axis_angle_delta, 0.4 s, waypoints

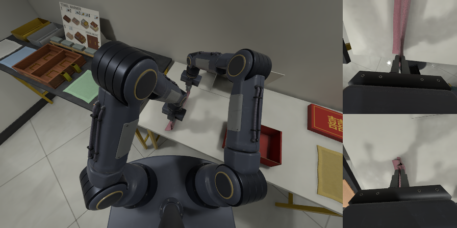R 603 -108 123, 2 5 -100, -42 -91 -6, 4. L 382 -8 122, 3 5 -100, -42 -90 -6, 4. Base. Head 0 60. Camera 41 0 777, 50 0 -87, 0 -100 0

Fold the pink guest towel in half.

right position: -2.6 -5.5 -4.6; rotation: 0.91 -0.41 -0.01 7.0
left position: -2.5 -5.5 -4.6; rotation: 0.92 -0.39 0.01 6.5; gripper: 0.4
base: 0.0 0.0 0.0
head: 0.0 -0.1
